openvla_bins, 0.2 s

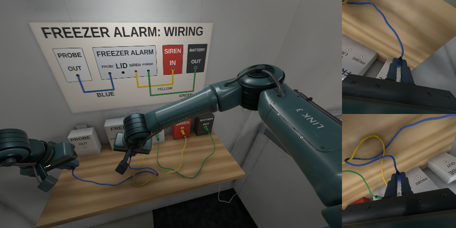R -149 145 505, -31 53 79, -95 -18 -25, 11. L -338 174 459, 1 50 86, -89 39 -22, 11. Base. Camera 495, 0 -83 -56

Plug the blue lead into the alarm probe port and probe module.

97 125 143 129 115 122 1 123 120 152 129 146 137 0 128 128 128
